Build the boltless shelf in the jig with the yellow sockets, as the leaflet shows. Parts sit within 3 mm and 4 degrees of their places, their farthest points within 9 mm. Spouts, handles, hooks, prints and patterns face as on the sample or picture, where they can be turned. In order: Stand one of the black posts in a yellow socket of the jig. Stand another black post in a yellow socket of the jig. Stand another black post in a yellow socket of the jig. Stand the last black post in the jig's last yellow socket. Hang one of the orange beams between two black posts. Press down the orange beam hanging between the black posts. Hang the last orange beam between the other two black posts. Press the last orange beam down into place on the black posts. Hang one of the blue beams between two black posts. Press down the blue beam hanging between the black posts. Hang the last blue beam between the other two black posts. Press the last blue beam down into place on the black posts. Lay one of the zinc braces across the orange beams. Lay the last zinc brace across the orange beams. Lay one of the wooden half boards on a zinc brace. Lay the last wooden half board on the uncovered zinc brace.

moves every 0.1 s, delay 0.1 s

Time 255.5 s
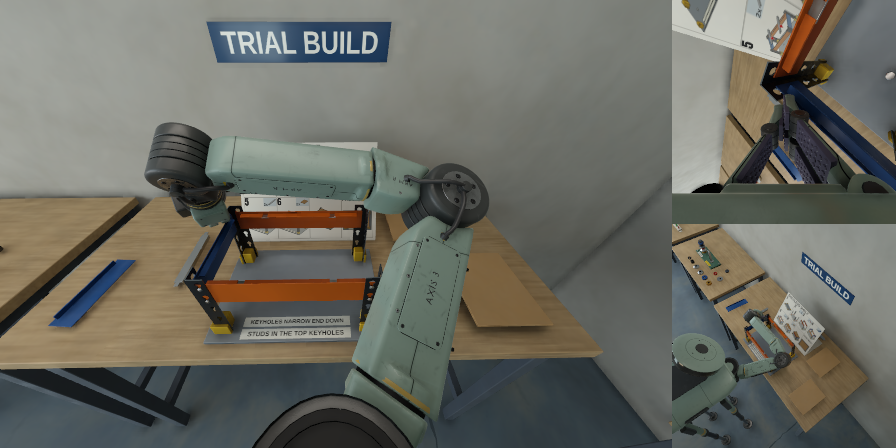C539 R431575356470579553541561432000e538546325 E498540

R500492500
hold
hold
hold
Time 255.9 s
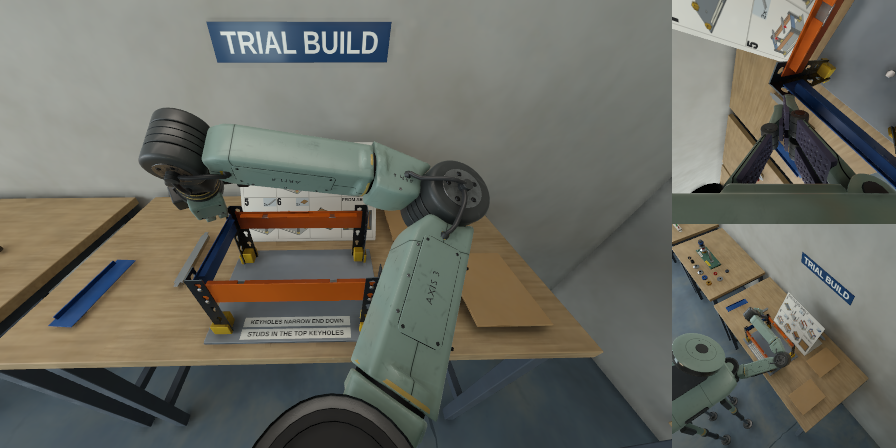C539 R431572356470579553541561432000e537545325 E498540

R500496500500500500514
R500491500
R500485500
R499482500
R499484500500500501500
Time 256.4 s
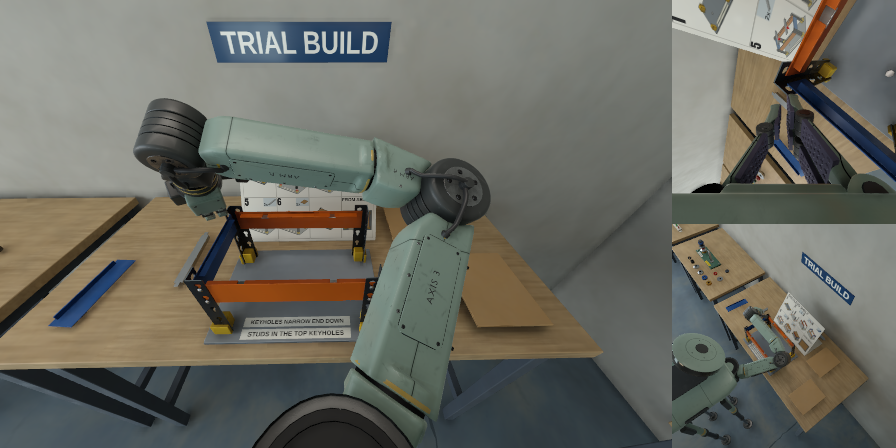C539 R431568356470579553541561432014e536542324 E498540

R500488500
R500493500
hold
hold
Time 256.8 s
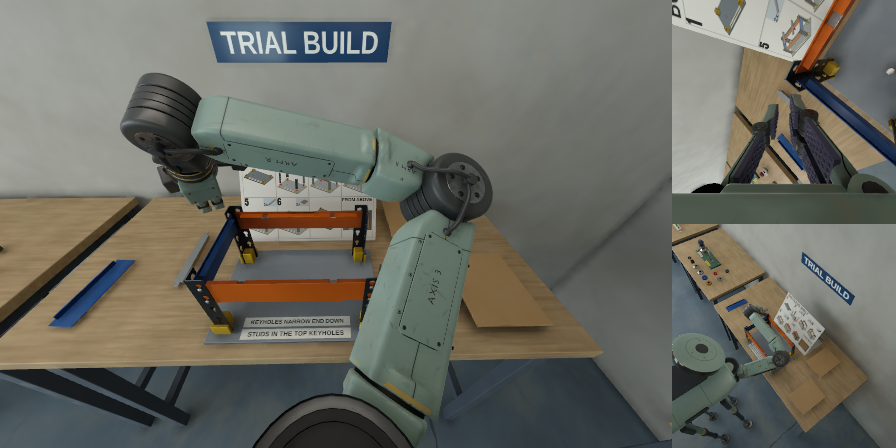C539 R430564356469579553540561432014e536541324 E498540

hold
hold
B500502500
B499505500
B498509500
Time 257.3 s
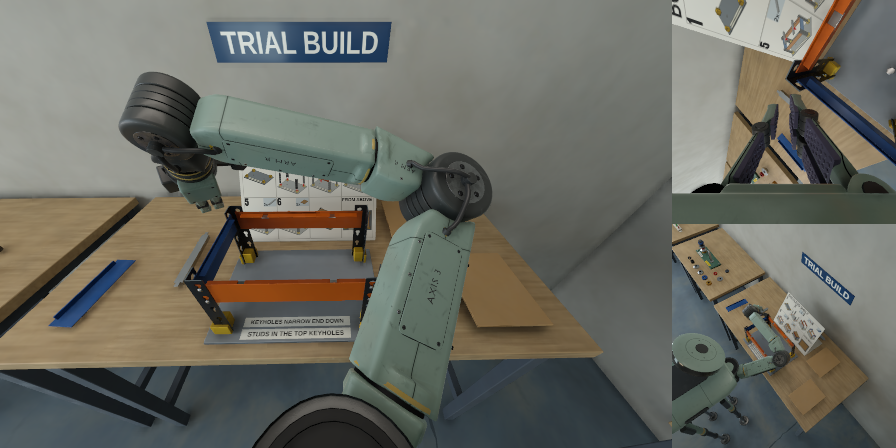C539 R430563356469579553540561432014e536541324 E498540

B497513500
B496517500
B495521500
B494524500
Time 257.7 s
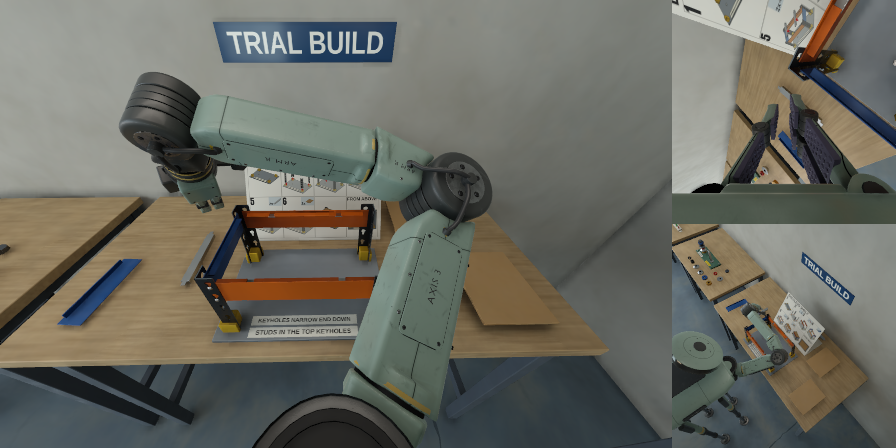C539 R430564356469579553540561432014e536541324 E498540

B494527500
B493530500
B493533500
B492536500
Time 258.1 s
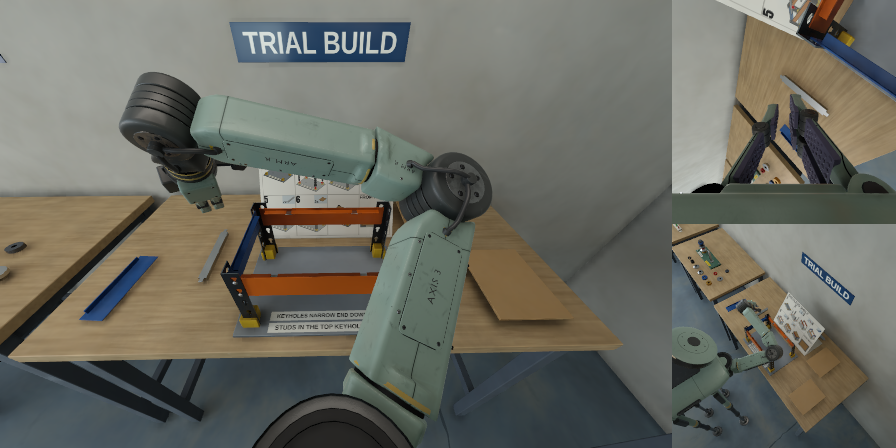C539 R430564356469579553540561432014e534541323 E498540

B491537500
B490540499
B490541499
B490544500
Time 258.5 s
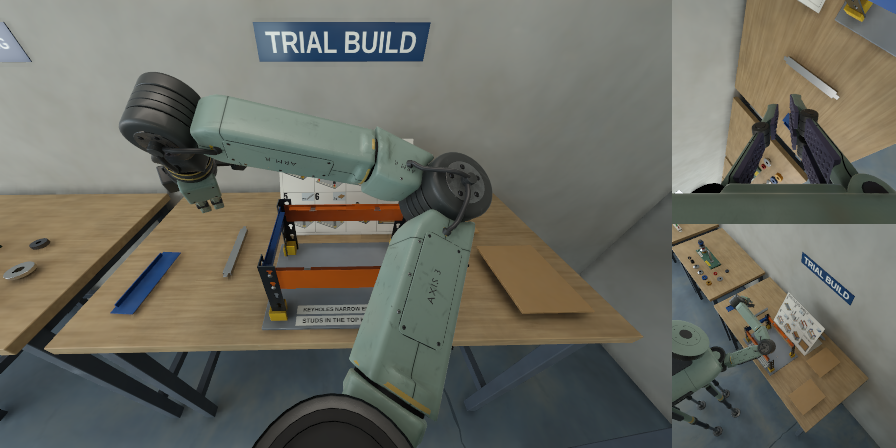C539 R430564356469579553540561432014e536541324 E498540

B490545500
B490546500
B489547500
B489547500
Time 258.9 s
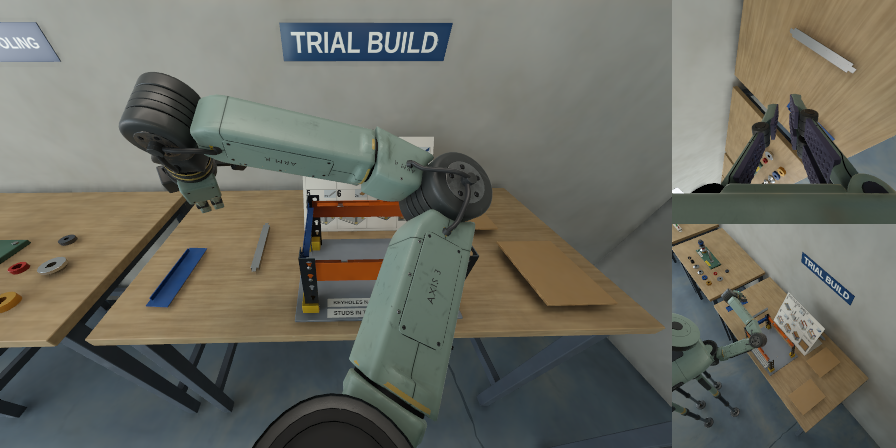C539 R430564356469579553540561432014e533541323 E498540

B489547500
B489547500
B489546500
B490546500
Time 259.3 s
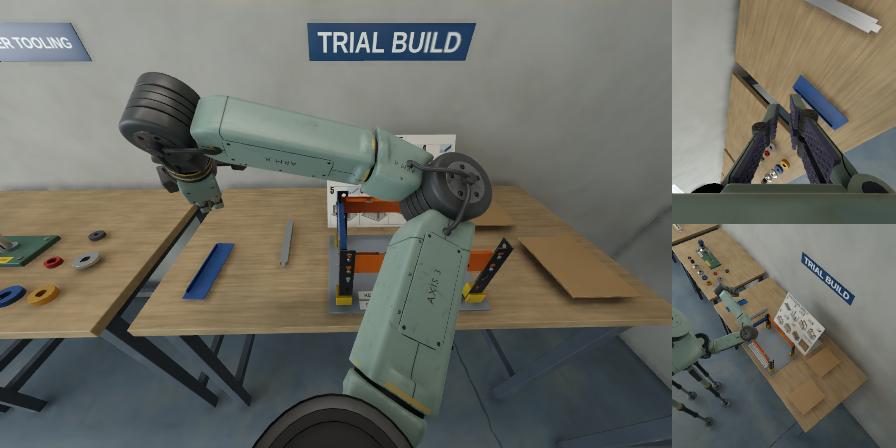C539 R430564356469579553540561432014e536541324 E498540

B490544500
B490543500
B490541500
B491539500
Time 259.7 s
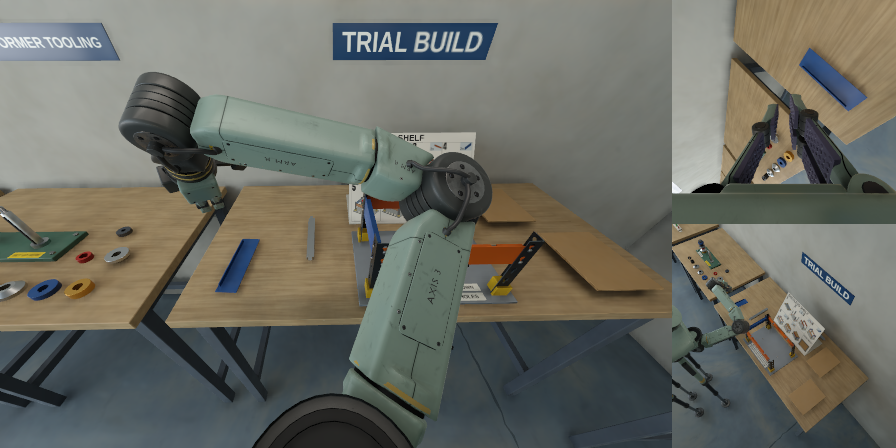C539 R430564356469579553540561432014e534541323 E498540

B492537499
B492535499
B493532500
B493529500
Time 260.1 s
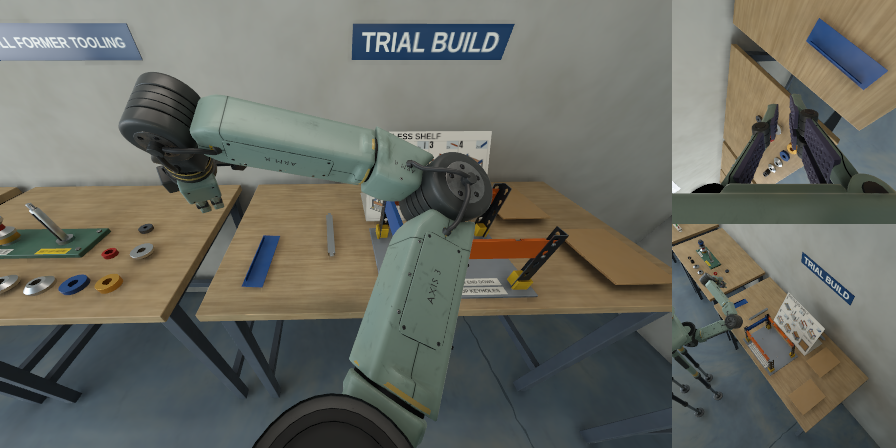C539 R430564356469579553540561432014e534541323 E498540

B494525500
B495521500
B496518500
B497515500
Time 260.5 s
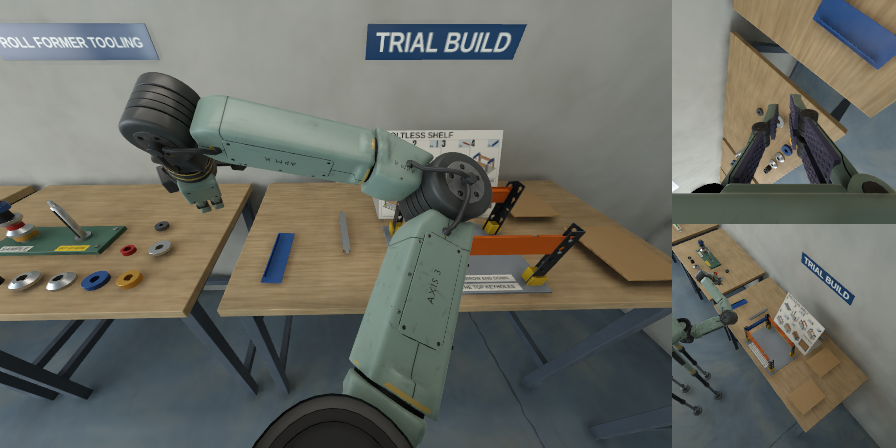C539 R430564356469579553540561432014e535541324 E498540

B497511500
B498507500
hold
hold
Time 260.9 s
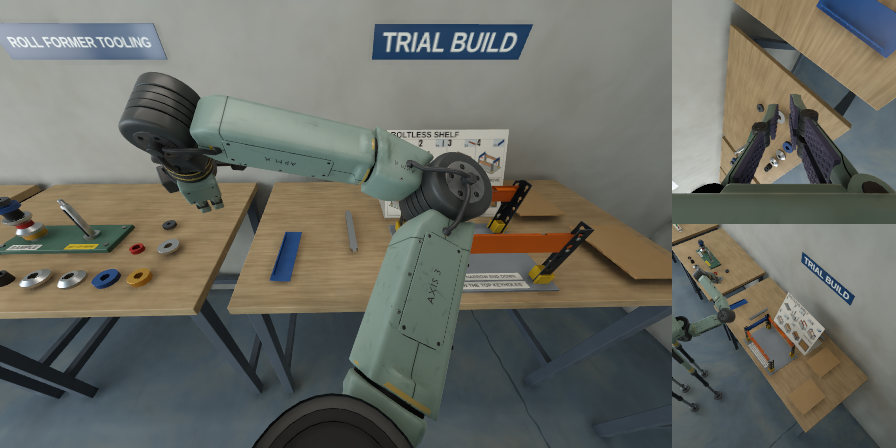C539 R430564356469579553540561432014e536541324 E498540

hold
E495498
E477490
E453481
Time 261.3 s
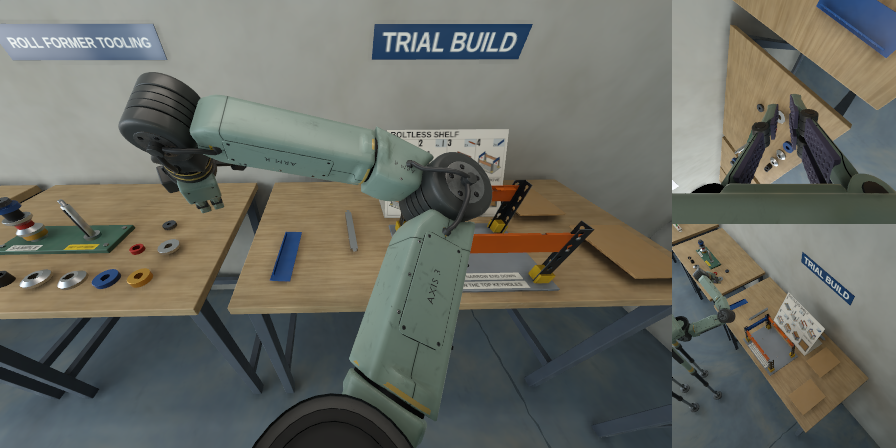C539 R430564356469579553540561432014e536541324 E498540

E438474
E445477
hold
hold
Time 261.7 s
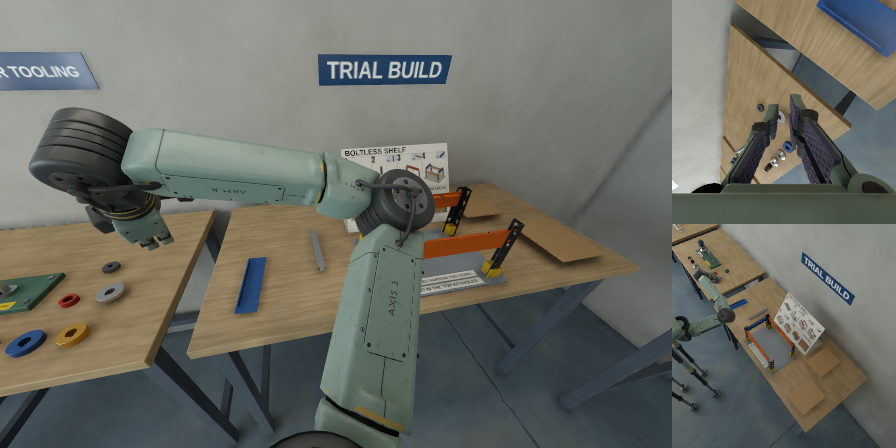C534 R407565339459579545553561442014e517543329 E486535

hold
hold
hold
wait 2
R499506504501498497500e495510506
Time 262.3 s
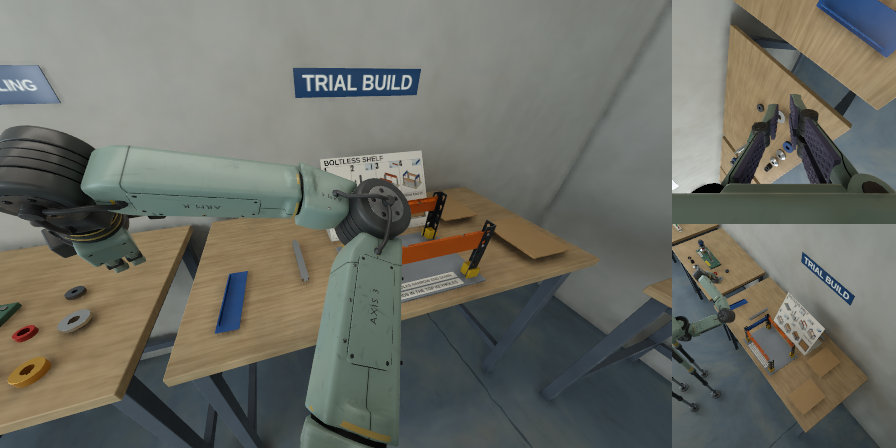C533 R401565333456579543556561445014e511543330 E483533

R499514508502495494500e490519510
R498525514503490489500e489520510
R499532519504486485500
R502537523505483482500
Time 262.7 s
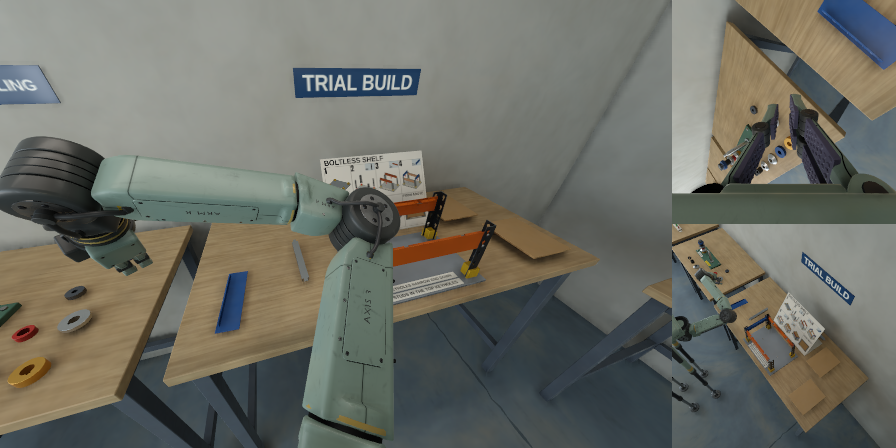C533 R400573337461582541568556453014e507550333 E483533

R506539526505480480500
R512537527504479479500
R518532527503478479500
R526527526502478480500
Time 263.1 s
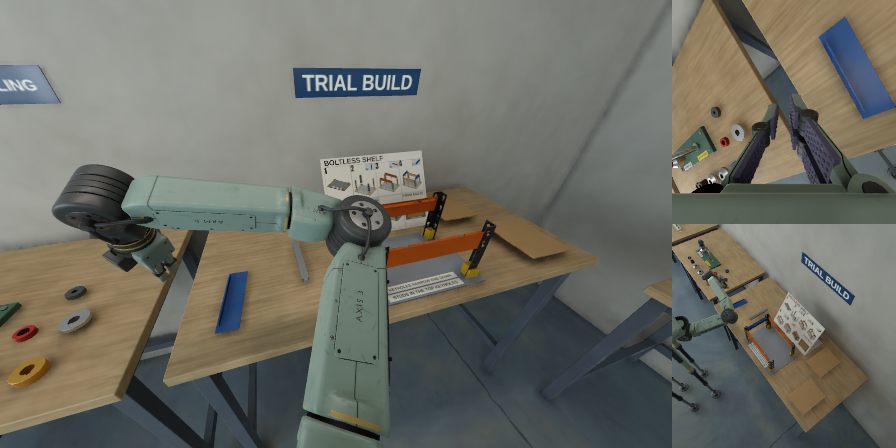C533 R404588348475590537591534479014e507554334 E483533

R531523526501478481500
R533521525500479483500e515501497
R531519521499482485500e515499496
R524519517499486489500
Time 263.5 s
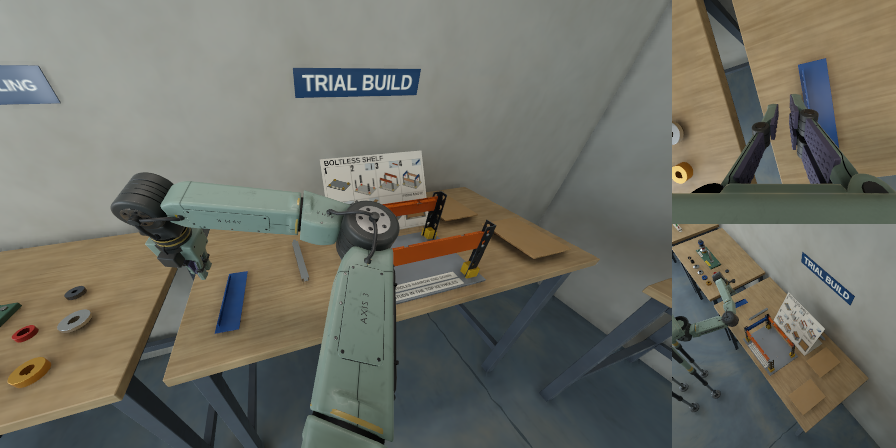C533 R416598358488594532599510508014e513555333 E483533

R516520511499491493500
R508517506500495496500
R503512503
R500506501
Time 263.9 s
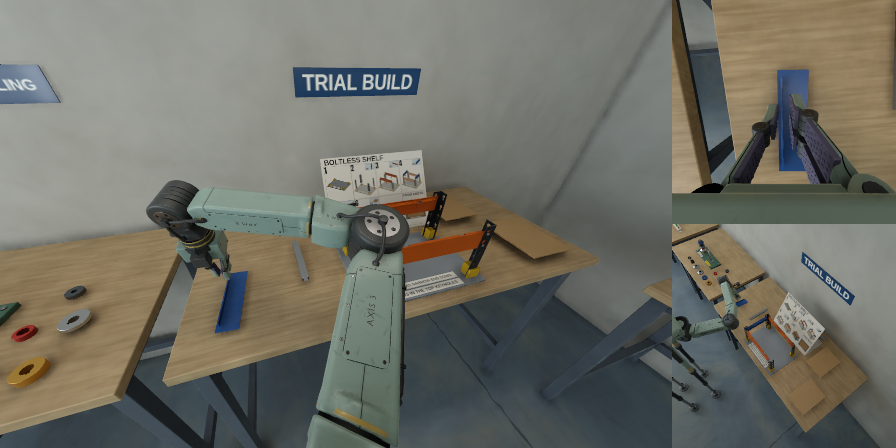C533 R422605362494595530598500520014e516557333 E483533

hold
hold
hold
hold
R499505501
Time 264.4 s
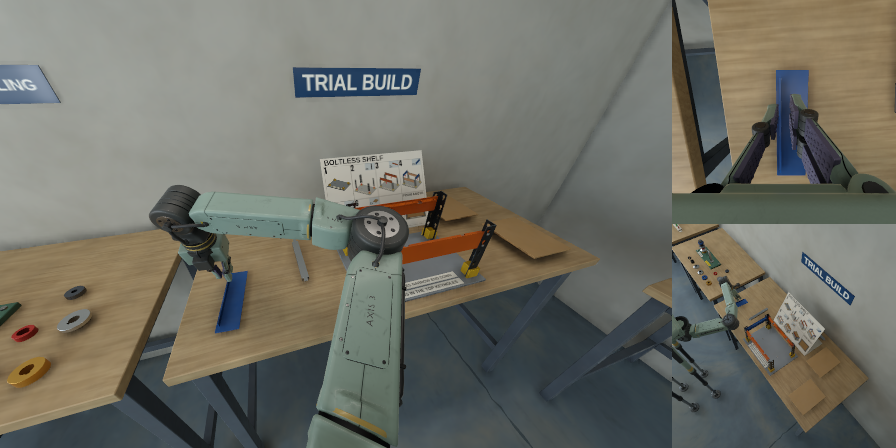C533 R422606363494595530598500520014e515557334 E483533

R497510502
R496517503500499499500
R497520504
R498520503
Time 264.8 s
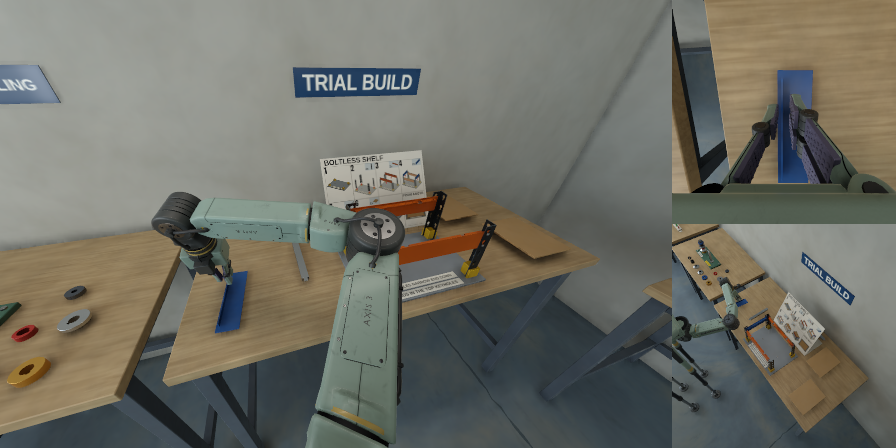C533 R421611364494595530598499521014e514559334 E483533

R499517502
R499512502
R500507501
R500504500
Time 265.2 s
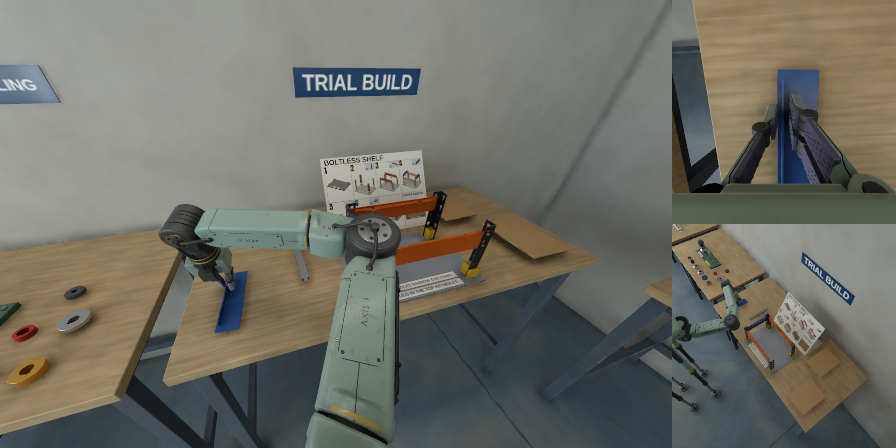C533 R421617365494595530598499521014e514562335 E483533

hold
hold
R500502500500500500486
hold
hold
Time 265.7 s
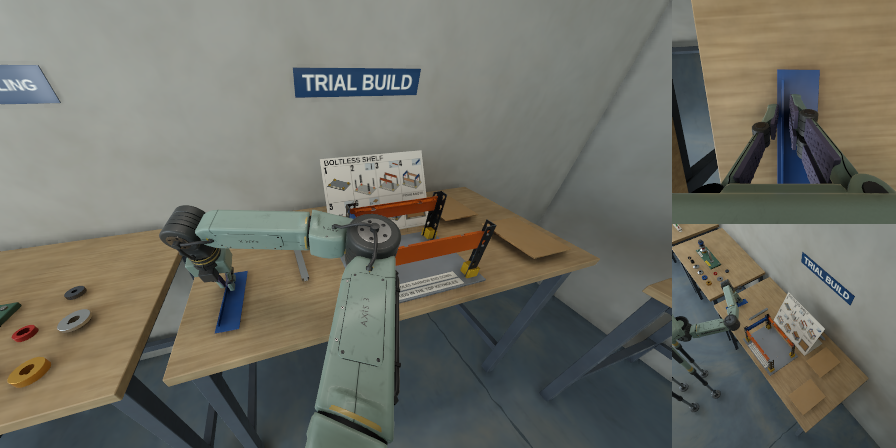C533 R421618365494595530598499521012e514563335 E483533

hold
hold
hold
hold
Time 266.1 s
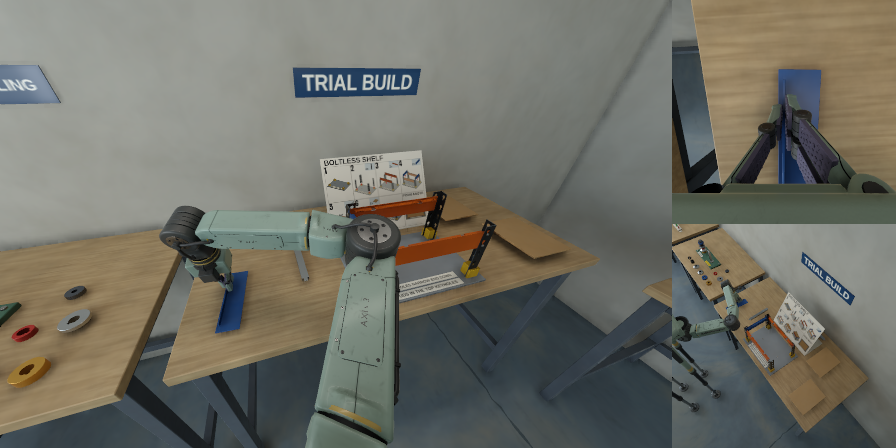C533 R421618365494595530598499521003e514563335 E483533

hold
hold
hold
R500498500
R500494500
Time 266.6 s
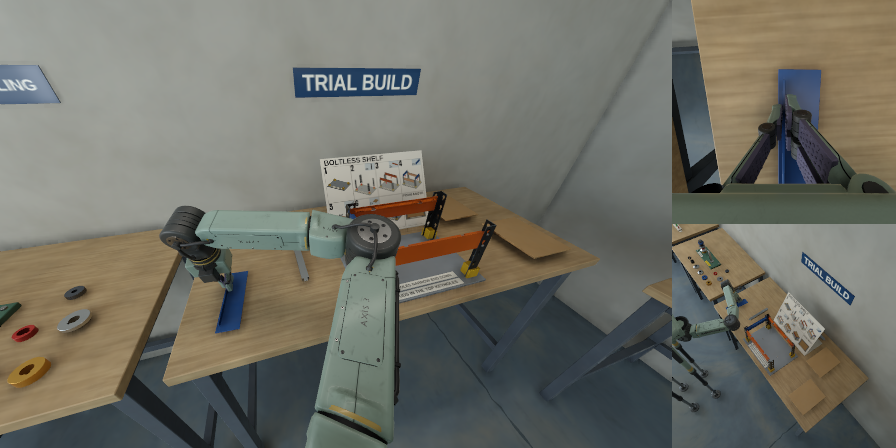C533 R421618365494595530598499521002e514563335 E483533

R500486500
R501479500
R501473500
R500471500
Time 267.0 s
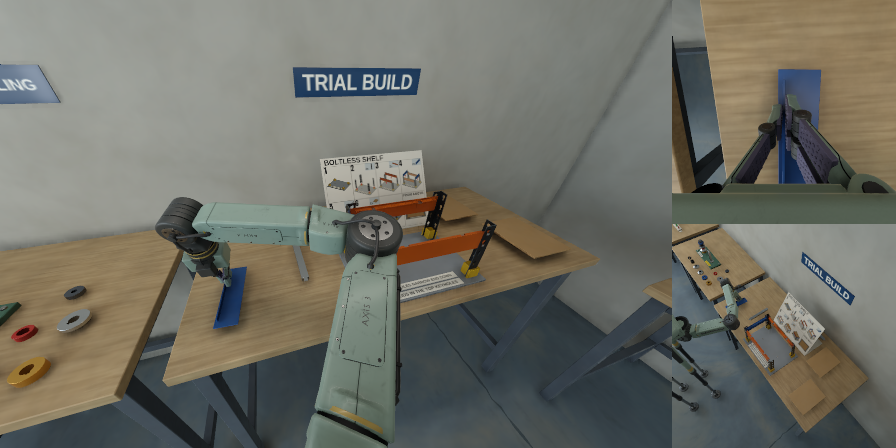C533 R421612365494595530598499521002e514560335 E483533

R499476500
R500484500
R500492500
hold
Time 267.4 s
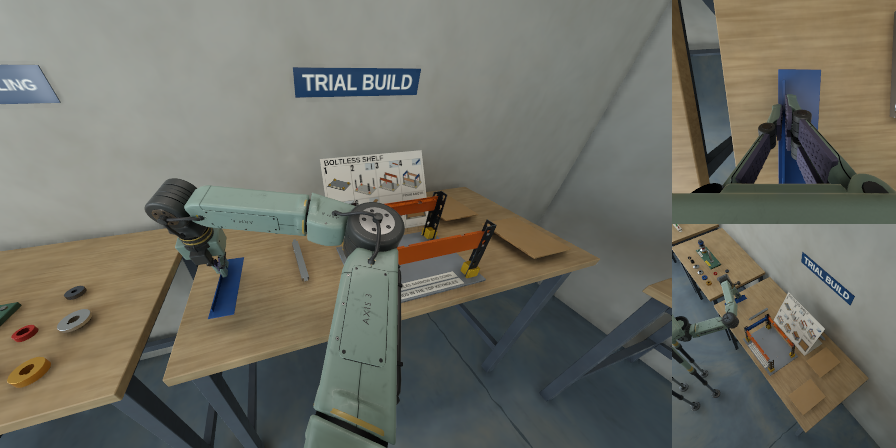C533 R421603365494595530598499521002e513555333 E483533

hold
hold
B503502500
B512506500
B526513500
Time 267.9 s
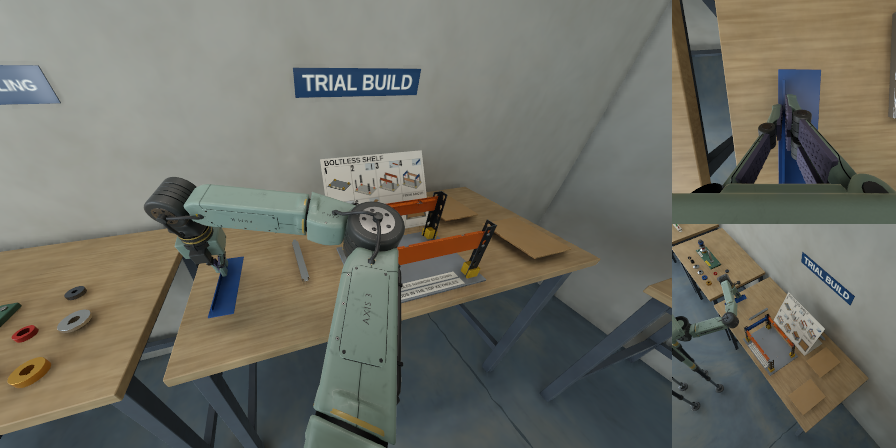C533 R421603365494595530598499521002e513555333 E483533

B539519500
B549524500
B556527501
B557528501
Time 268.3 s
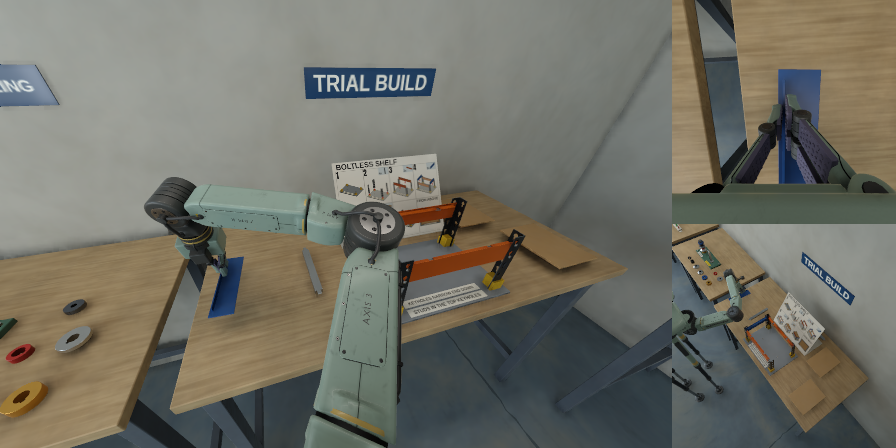C533 R421603365494595530598500521002e513555334 E483533

B553526500
B546523500
B535517500
B522511500
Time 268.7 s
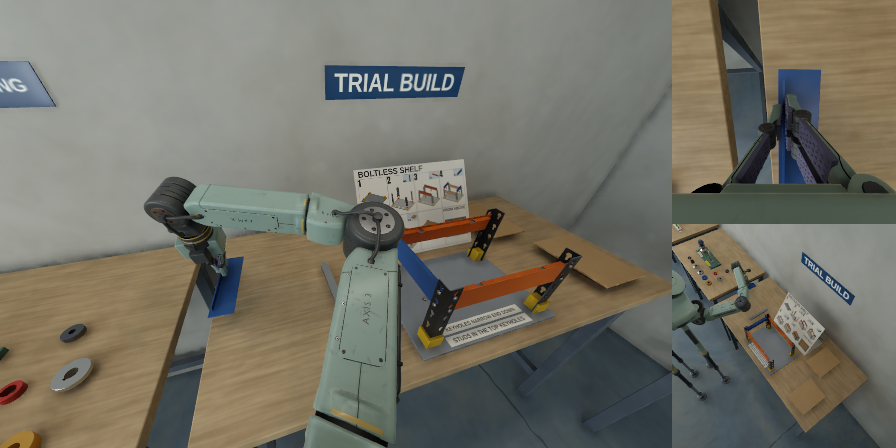C533 R421603364494595530598499521002e514555333 E483533

B509504500
hold
hold
hold
